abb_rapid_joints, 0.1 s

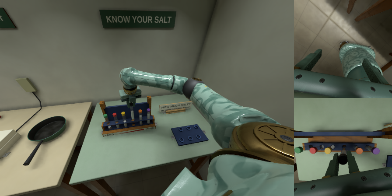R joints 81 44 -72 95 107 -113 99, 544 -254 1024, 19 -5 -98, -25 -97 0, 22. L joints -11 9 -7 119 51 -126 55, 278 240 761, 0 0 -100, 0 -100 0, 110. Torso joints 367. Base. Head -38 37. Camera 125 -53 1418, 63 -49 -60, -61 -79 0
T_ROB_R: MoveAbsJ [80.7,44.1,-72.2,95.0,107.2,-113.4,99.1], vmax, fine, tool0;
T_ROB_R: g_MoveTo 21.7;
T_ROB_L: MoveAbsJ [-11.2,9.3,-6.8,118.9,51.4,-126.0,55.0], vmax, fine, tool0;
T_ROB_L: g_MoveTo 110.0;
Set_torso [366.9];
Set_base [0.0,0.0,0.0];
Set_head [-37.6,36.8];

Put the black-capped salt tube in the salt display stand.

T_ROB_R: MoveAbsJ [80.5,43.8,-72.0,94.1,106.5,-112.9,98.2], vmax, fine, tool0;
T_ROB_R: g_MoveTo 17.7;
Set_base [0.0,-0.1,0.0];
Set_head [-37.5,36.9];
